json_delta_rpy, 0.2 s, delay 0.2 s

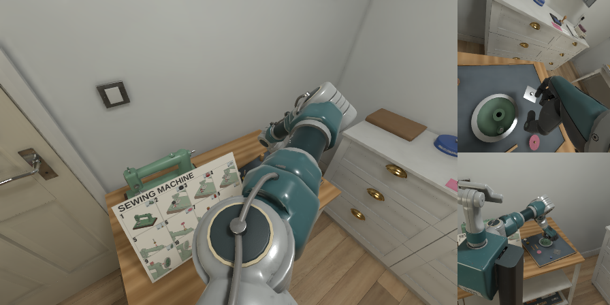R -81 -712 97, 7 -2 -100, -100 -6 -6, 20, tips 17 23 106, 17 71 108, 6 44 74, -10 40 66, -22 39 60. Base. Head -80 43. Camera 63 -89 753, 13 -72 -68, -99 -17 0

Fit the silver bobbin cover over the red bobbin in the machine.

{"arm": {"position": {"x": -19.5, "y": 3.4, "z": -19.5}, "rotation": {"roll": 0.2, "pitch": 1.0, "yaw": 0.2}, "grip": 0.21}}
